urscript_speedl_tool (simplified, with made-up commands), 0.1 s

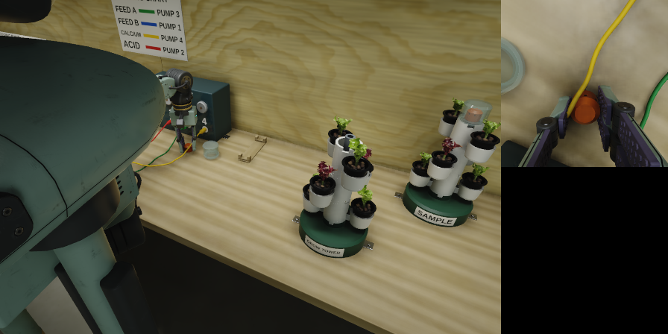R -234 586 984, 0 100 0, -100 0 -2, 29. Base. Camera 606, 0 57 82, 100 1 0

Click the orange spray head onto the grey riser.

speedl(in_tool([0.001, 0.001, -0.120, 0.00, 0.00, 0.00]), a=5)
rq_move(255)
set_base([0.000, 0.000, 0.00])
